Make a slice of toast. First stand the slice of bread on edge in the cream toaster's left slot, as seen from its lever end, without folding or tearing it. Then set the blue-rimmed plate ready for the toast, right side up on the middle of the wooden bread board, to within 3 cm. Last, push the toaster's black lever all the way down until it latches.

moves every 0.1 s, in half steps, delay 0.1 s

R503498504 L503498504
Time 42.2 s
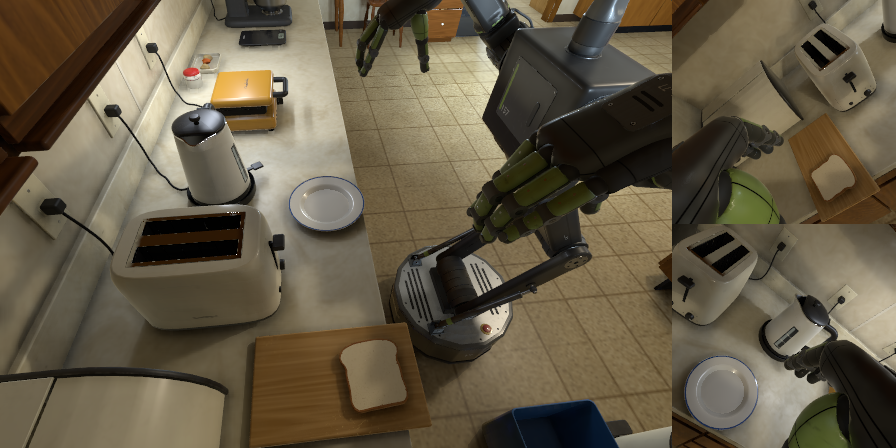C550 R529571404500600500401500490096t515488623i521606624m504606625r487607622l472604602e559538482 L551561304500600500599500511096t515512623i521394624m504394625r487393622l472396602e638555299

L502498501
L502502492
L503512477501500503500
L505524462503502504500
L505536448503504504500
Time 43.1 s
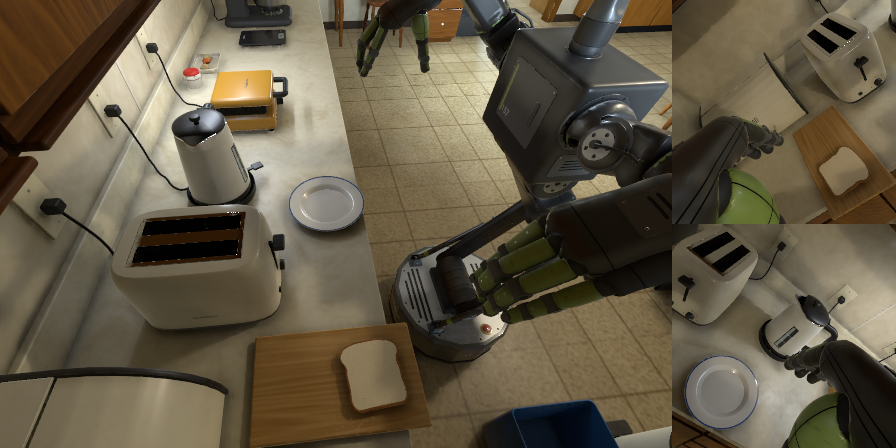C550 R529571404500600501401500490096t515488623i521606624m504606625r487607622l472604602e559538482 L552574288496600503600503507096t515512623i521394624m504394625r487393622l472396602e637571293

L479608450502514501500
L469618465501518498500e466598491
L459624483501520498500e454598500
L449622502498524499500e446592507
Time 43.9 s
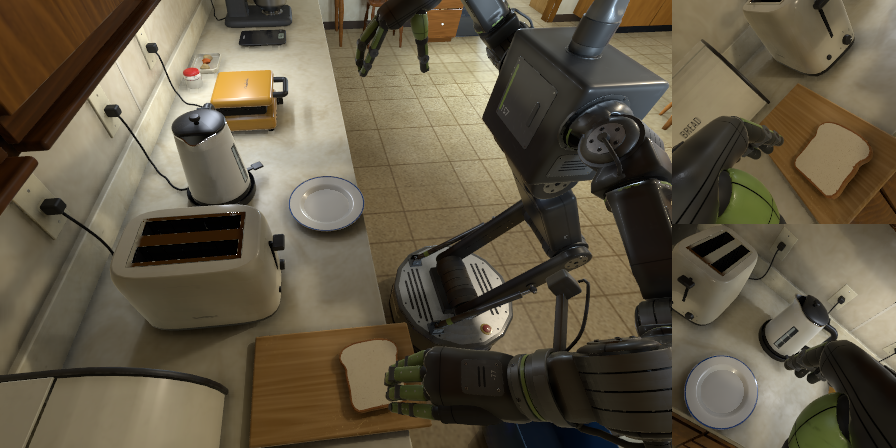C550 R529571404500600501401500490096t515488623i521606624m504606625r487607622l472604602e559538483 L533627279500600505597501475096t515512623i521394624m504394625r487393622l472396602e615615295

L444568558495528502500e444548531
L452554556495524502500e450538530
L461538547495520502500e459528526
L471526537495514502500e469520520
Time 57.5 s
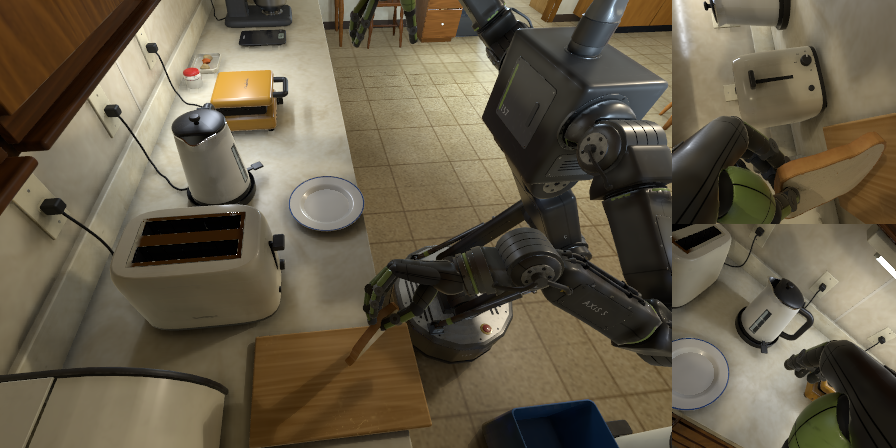C550 R527568428500600501401500490096t515488623i521606624m504606625r487607622l472604602e562541504 L516619302440558445568499426001t515460623i521444625m504443625r487448622l472447609e625616294

L432416543493534517500e416506512
L425416546495536518500
L423416545495536518500
L425420546495534518500
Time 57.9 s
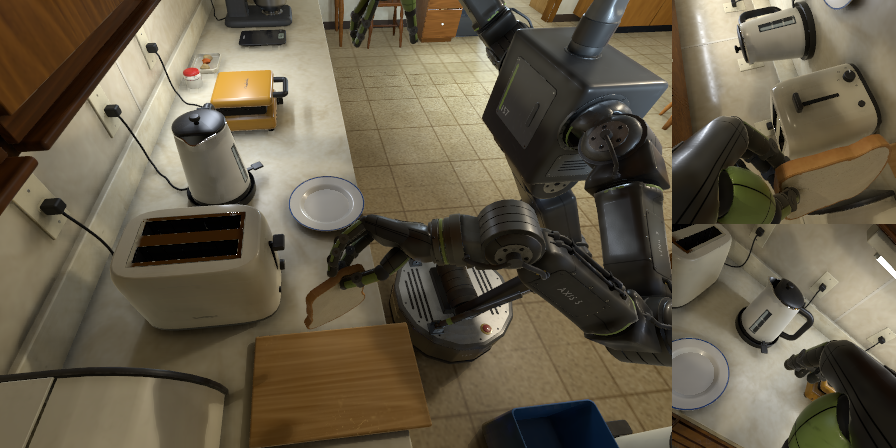C550 R527568428499600501401500490096t515488623i521606624m504606625r487607622l472604602e562541504 L502603310425550457550501413001t515460623i521444625m504443625r487448622l472447609e610616296

L425430546494528515500
L421444546495524513500
L419460545496520512500
L417474544495516509500
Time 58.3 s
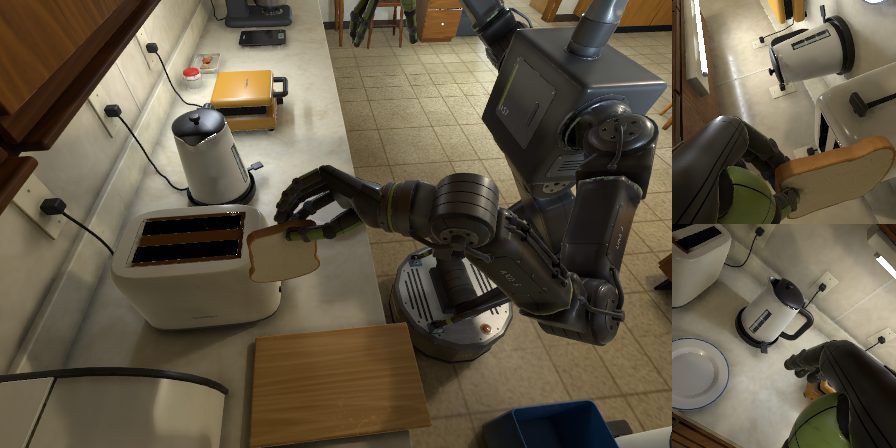C550 R527568428500600501401500490096t515488623i521606624m504606625r487607622l472604602e562541504 L484589319412540474530502404001t515460623i521444625m504443625r487448622l472447609e589614304

L417482539496512507500
L421486532499510506500
L430490524499506506500
L438494514498504504500
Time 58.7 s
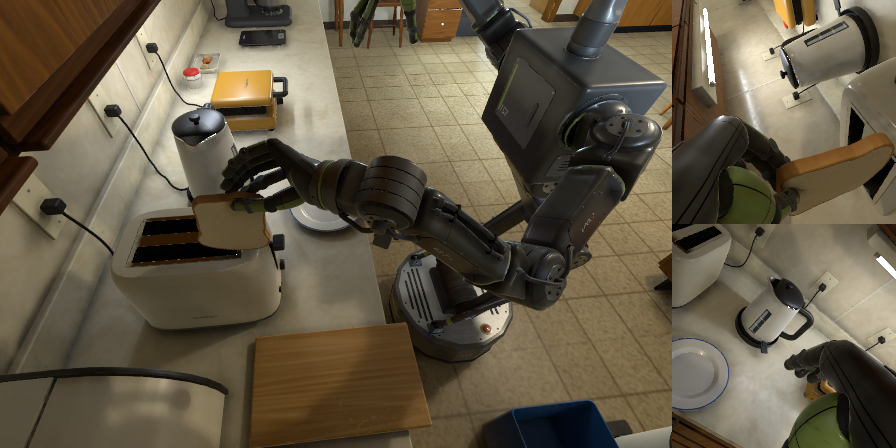C550 R527568428500600501401500490096t515488623i521606624m504606625r487607622l472604602e562541504 L465585328408536483519501402001t515460623i521444625m504443625r487448622l472447609e572608316

L444498506
L454498500499500502500
L467500498
L480500498
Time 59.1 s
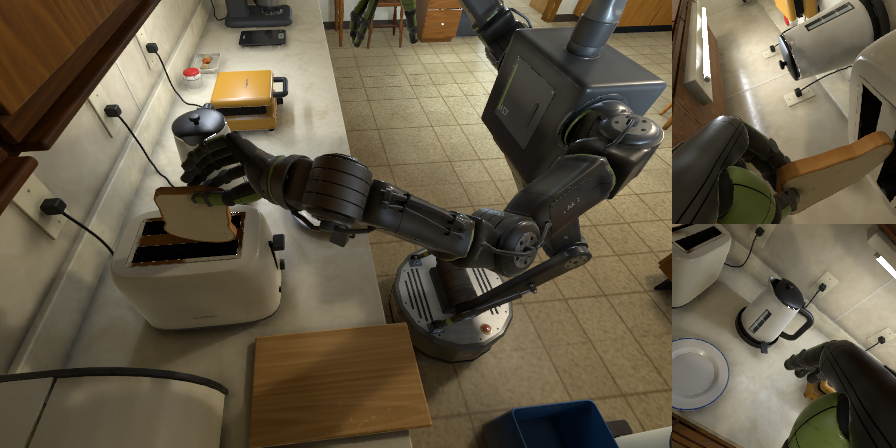C550 R527568428500600501401500490096t515488623i521606624m504606625r487607622l472604602e562541504 L453585329407534485516500401001t515460623i521444625m504443625r487448622l472447609e564600325

L493498501
L500498500
hold
hold
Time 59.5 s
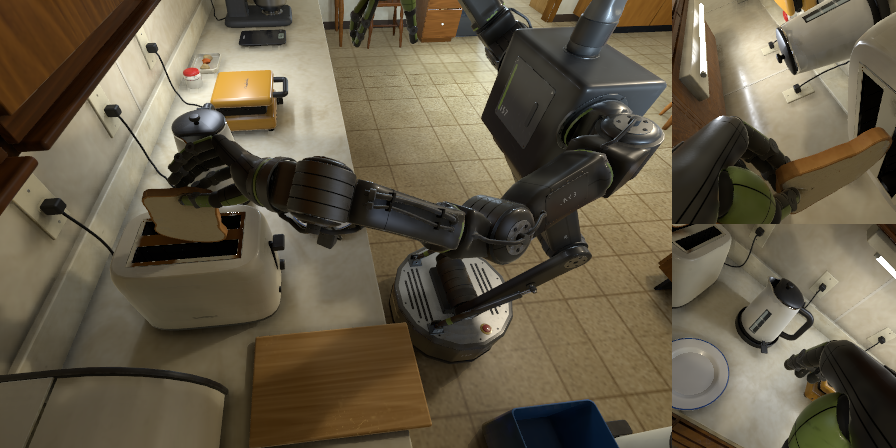C550 R527568428500600501401500490096t515488623i521606624m504606625r487607622l472604602e562541504 L449585329407534484517500401001t515460623i521444625m504443625r487448622l472447609e562598327

hold
hold
hold
hold
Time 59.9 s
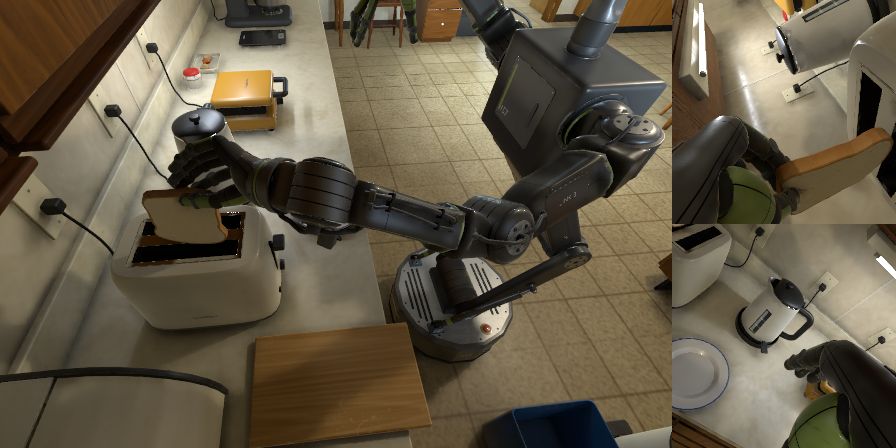C550 R527568428500600501401500490096t515488623i521606624m504606625r487607622l472604602e562541504 L449585329407534484517500401001t515460623i521444625m504443625r487448622l472447609e562598327

hold
hold
hold
hold
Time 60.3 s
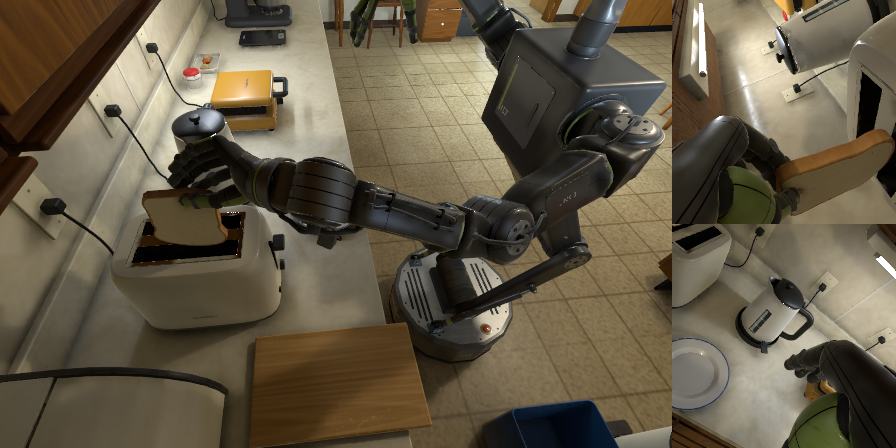C550 R527568428500600501401500490096t515488623i521606624m504606625r487607622l472604602e562541504 L449585329407534484517500401001t515460623i521444625m504443625r487448622l472447609e562598327

hold
L500498500500498500500t501494498i499504498m500503499
L496498498500496500500t501491497i499506498
L493500496500492500500t501491497m500503499
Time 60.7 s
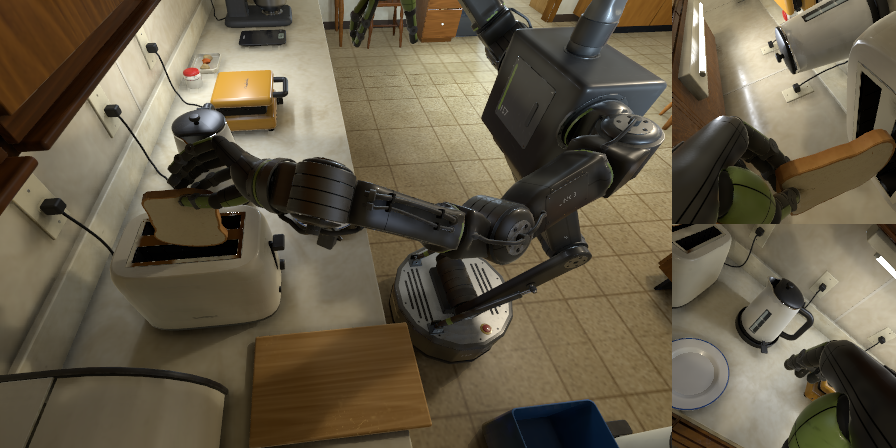C550 R527568428500600501401500490096t515488623i521606624m504606625r487607622l472604602e562541504 L449585328408534483518500402000t516459623i521445624m504444625r487448622l472447609e561597328

L492504493499490502500t501491497
L494512494500492500500m500503499
L496520498500494500500t501493498
L499530502t501495498i500505498m500502499r500501500
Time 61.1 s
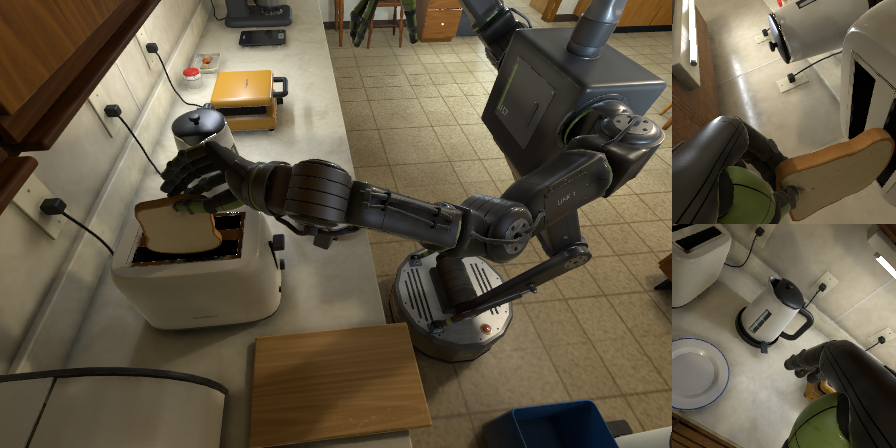C550 R527568428500600501401500490096t515488623i521606624m504606625r487607622l472604602e562541504 L447587327409534478523500403000t515458622i521444625m504445625r487448622l472447609e561598328

L504536502t500496499
L503542504t500497499i500504499m500501500l500501500
L503548504t500498500
L502548505i500503500
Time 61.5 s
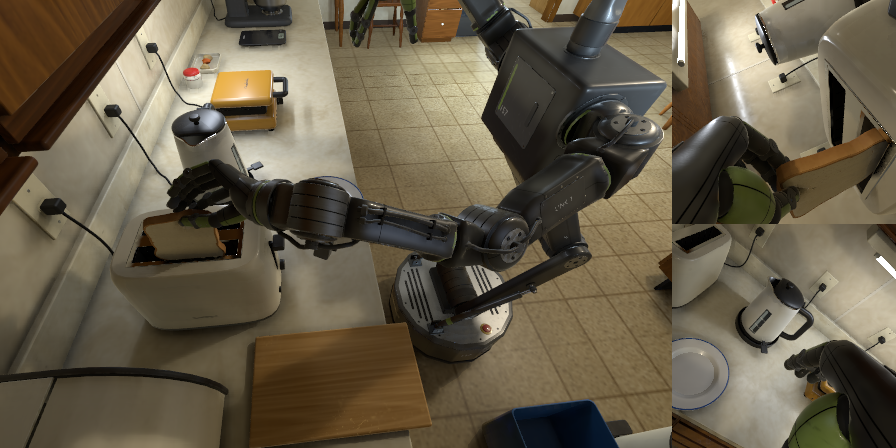C550 R527568428500600501401500490096t515488623i521606624m504606625r487607622l472604602e562541504 L447597327409534477524500403000t515459623i521445625m504445625r487449622l472447609e563606327

L504544505t500498500
L504534505t500499500i500502500r500501500l500501500
L504520502
L503508504t500499500
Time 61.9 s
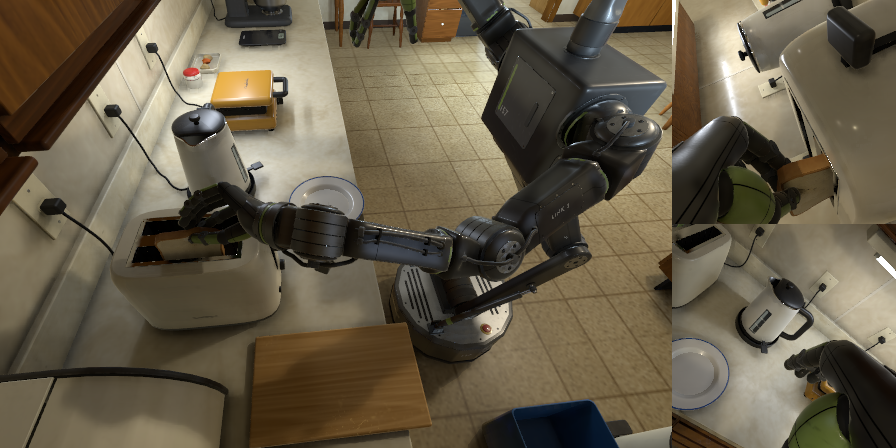C550 R527568428500600501401500490096t515488623i521606624m504606625r487607622l472604602e562541504 L447605327409534477524500403000t515460624i521445626m504445625r487449622l472448609e564610327

L503502504t500499500r500501500
Lt500502500i500498499m500499500r500497500l500497500
Lt500508500i500493500m500493500r500489500l501493500
Lt500511500i500490500m500490500r500485500l500486500
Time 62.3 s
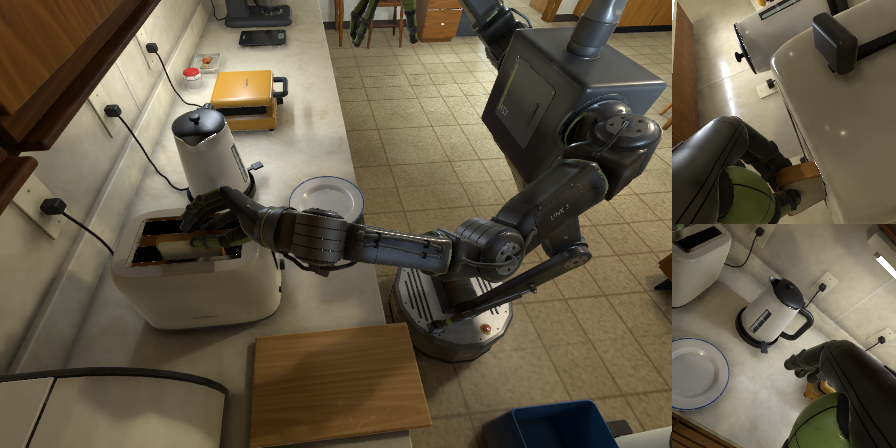C550 R527568428500600501401500490096t515488623i521606624m504606625r487607622l472604602e562541504 L447607327409534477524500403002t515462624i521444625m504444625r487449622l472447609e564611327

Li500491500l500489500
Lr500493500
Lr500497500l500495500
hold
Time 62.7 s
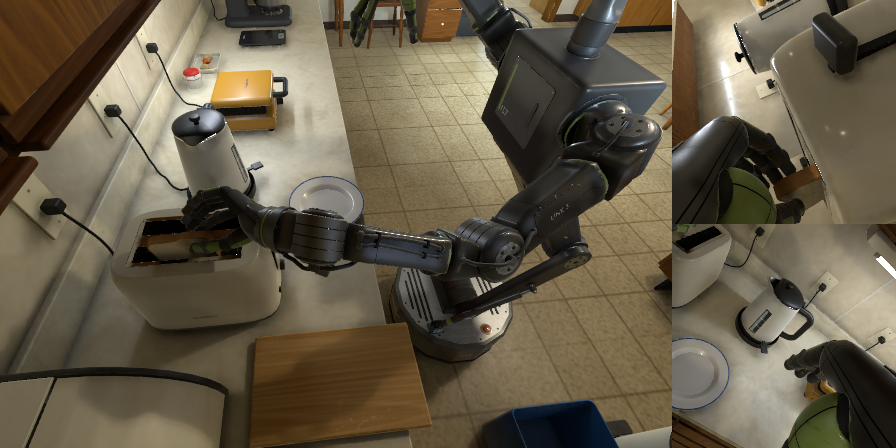C550 R527568428500600501401500490096t515488623i521606624m504606625r487607622l472604602e562541504 L447607327409534477524500403021t515471624i521435625m504435625r487435622l472435609e564611327

hold
hold
L513494505t500503500i500497500m500496500r500497500l500497500
L526492507
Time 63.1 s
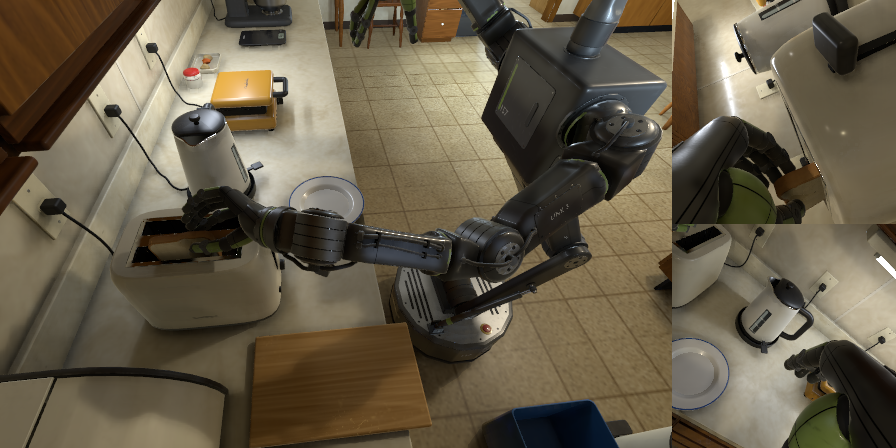C550 R527568428500600501401500490096t515488623i521606624m504606625r487607622l472604602e562541504 L447607327409534477524500403022t515472624i521434625m504435625r487434622l472432609e565612327

L544488510503498499500r500497500
L563486518504496497500t500505500i500496500m500496500r500496500l500496500
L585484523507494495500r500496500
L600482529512490491500e563526447
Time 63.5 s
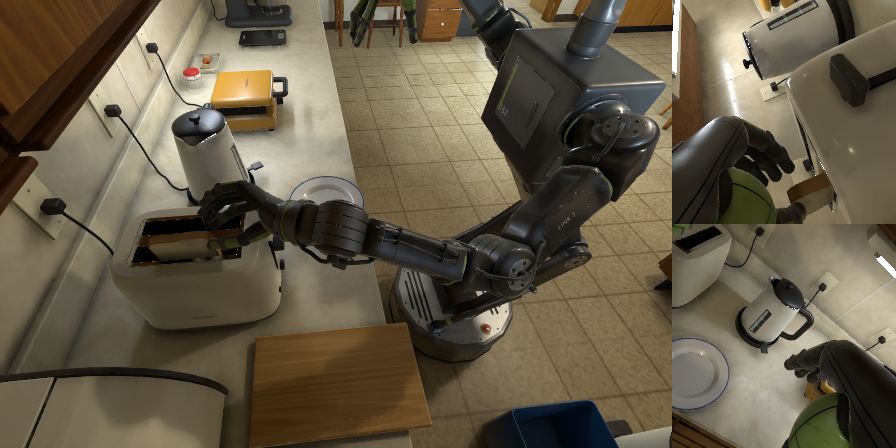C550 R527568428500600501401500490096t515488623i521606624m504606625r487607622l472604602e562541504 L457605330410536476527501404031t515476624i521430625m504430625r487429622l472428609e574619319

L607484533517484486500
L607490537519480481500
L597500548524476477500
L582512558528472474500
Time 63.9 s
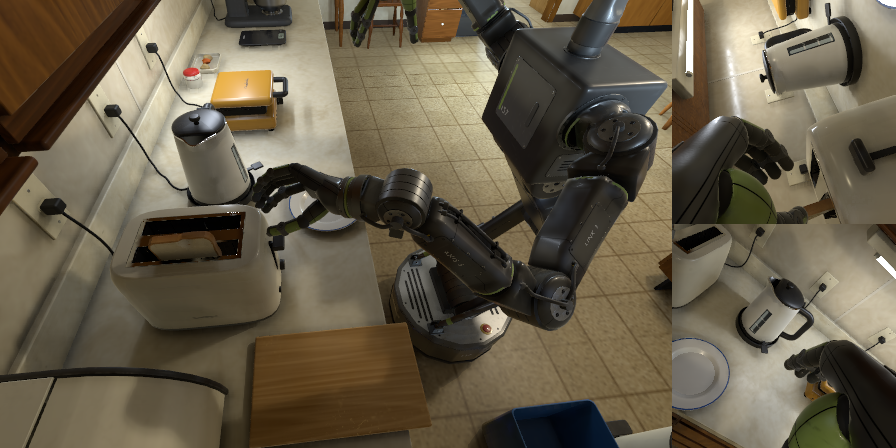C550 R527568428500600501401500490096t515488623i521606624m504606625r487607622l472604602e562541504 L480603337418549470540510409035t515478624i521428625m504428625r487427622l472426609e586623310

L561530572531466471500
L542544582536462467500
L530554591539460466500
L524558595539460466500
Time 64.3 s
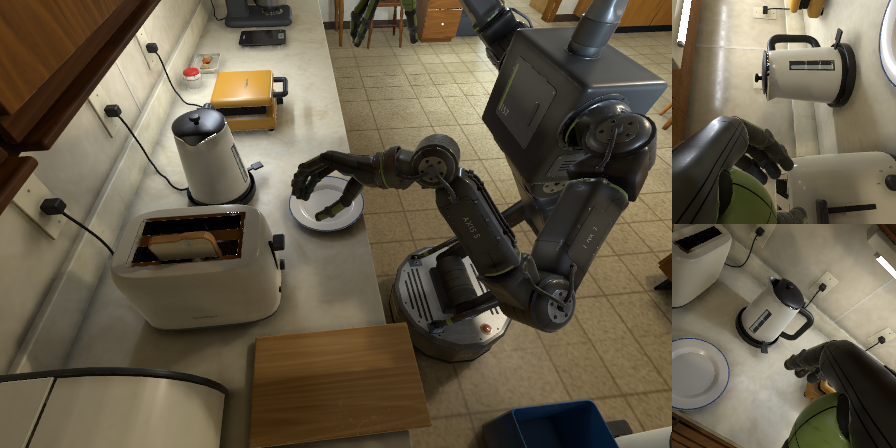C550 R527568428500600501401500490096t515488623i521606624m504606625r487607622l472604602e562541504 L492610350436569466561518423035t515478624i521428625m504428625r487427622l472426609e584626314

L524560595539460466500
L523560592539460466500
L521562591539460466500
L520564588536462467500
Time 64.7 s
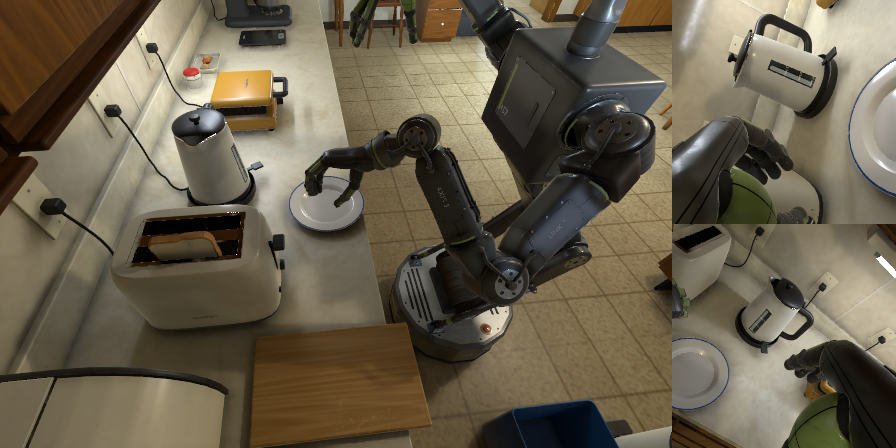C550 R527568428500600501401500490096t515488623i521606624m504606625r487607622l472604602e562541504 L499627373470592477588518455035t515478624i521428625m504428625r487427622l472426609e573635333

L519562578530468473500
L515558569523474478500
L511556560517482484500
L506552551513488489500
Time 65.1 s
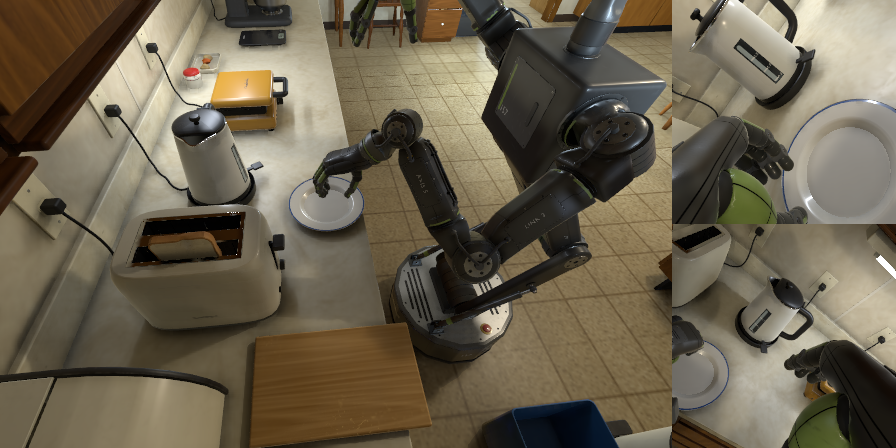C550 R527568428500600501401500490096t515488623i521606624m504606625r487607622l472604602e562541504 L503641390492599493598507479035t515478624i521428625m504428625r487427622l472426609e572642347

L507546542509492491500e506512515
L505538532507494495500e504506505
L504528522504496497500e504504502
L505518516504498497500e500502500
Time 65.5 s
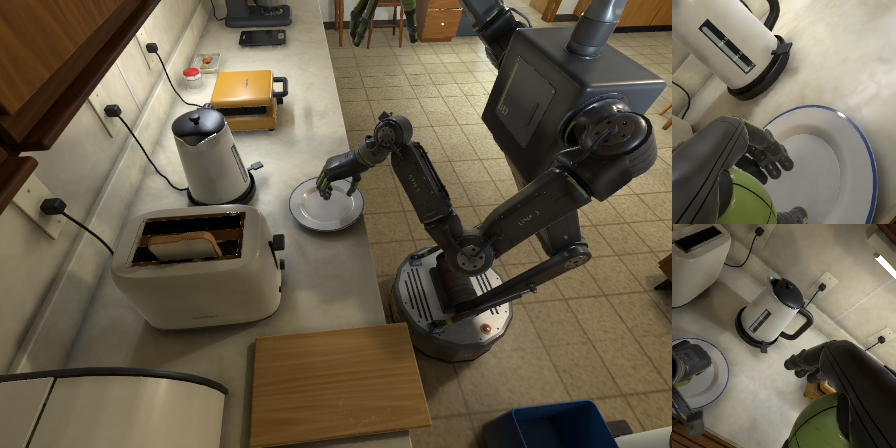C550 R527568428500600500401500490096t515488623i521606624m504606625r487607622l472604602e562541504 L504651399498600499599502485035t515478624i521428625m504428625r487427622l472426609e573644349

L503506506503498499500e499498497
L502500501
hold
hold
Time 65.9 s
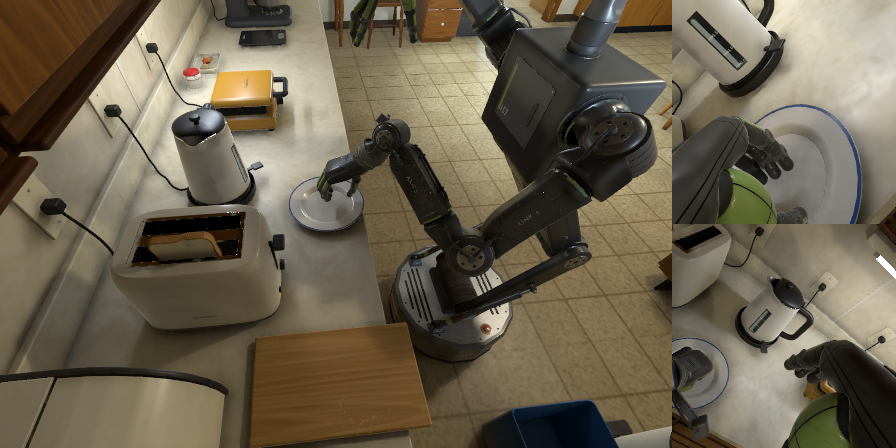C550 R527568428500600500401500490096t515488623i521606624m504606625r487607622l472604602e562541504 L504652400498600500599502487035t515478624i521428625m504428625r487427622l472426609e573644349

hold
hold
hold
L501498498
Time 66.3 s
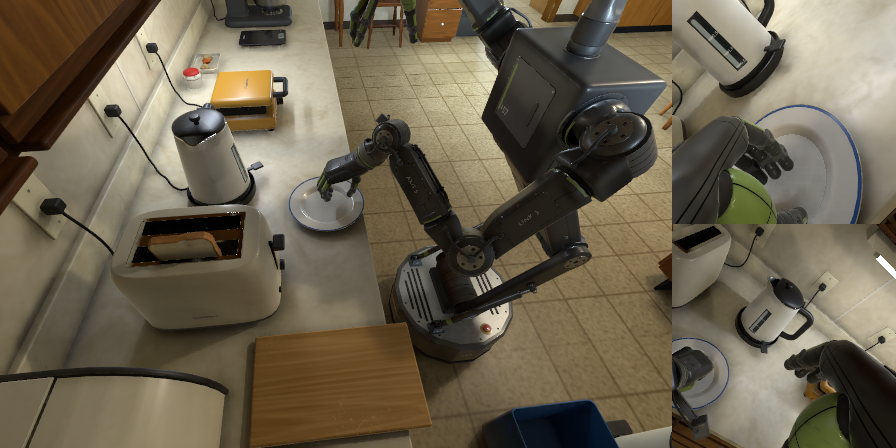C550 R527568428500600500401500490096t515488623i521606624m504606625r487607622l472604602e562541504 L504652400498600500599502487035t515478624i521428625m504428625r487427622l472426609e573644349

hold
hold
L503498499
hold
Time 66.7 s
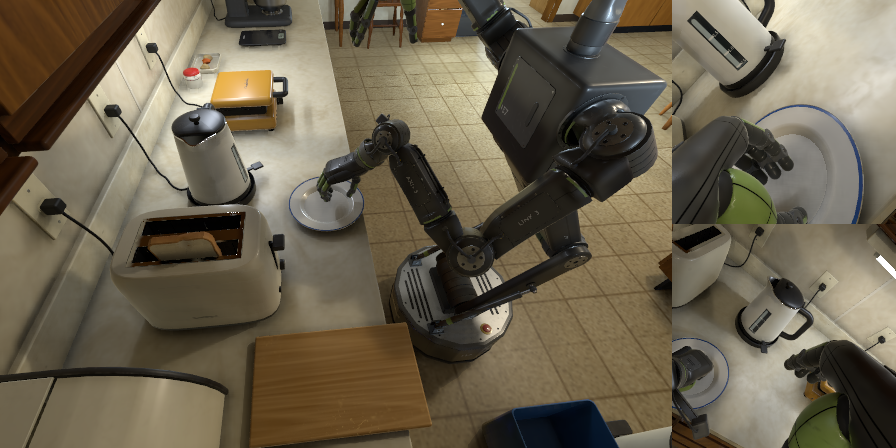C550 R527568428500600500401500490096t515488623i521606624m504606625r487607622l472604602e562541504 L504653400498600500599502487035t515478624i521428625m504428625r487427622l472426609e573644349

L501500498
L500504496
L498506495
L498506495
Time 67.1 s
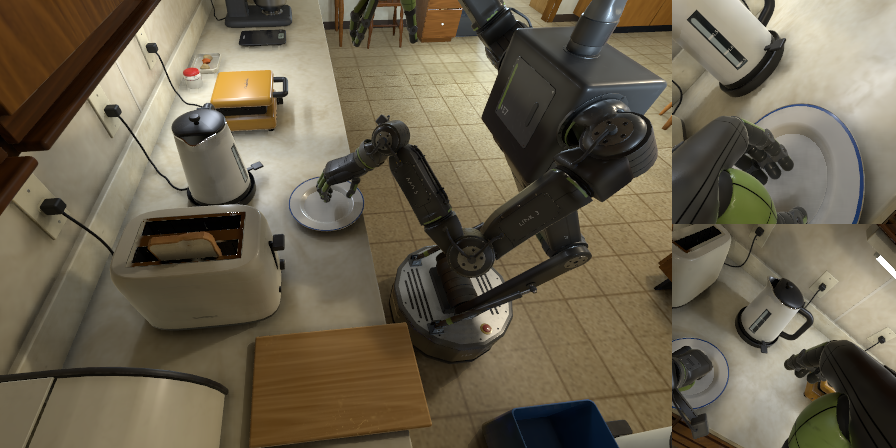C550 R527568428500600500401500490096t515488623i521606624m504606625r487607622l472604602e562541504 L503653399498600500599502487035t515478624i521428625m504428625r487427622l472426609e573645348

L497506494
L497508494
L498508495
L498508495
